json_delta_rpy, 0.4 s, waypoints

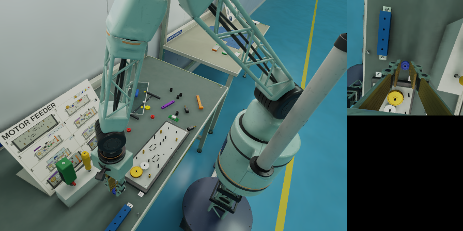R 448 491 857, 0 0 -100, 100 1 0, 25. Base. Camera 120 810 1705, 28 -68 -68, -86 -49 13

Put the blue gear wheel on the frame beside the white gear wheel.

{"arm": {"position": {"x": -21.5, "y": -158.4, "z": 33.0}, "rotation": {"roll": -0.1, "pitch": 0.2, "yaw": 0.0}, "grip": 0.12}, "base": {"forward": 0.0, "left": 0.1, "turn_left": 0.0}}
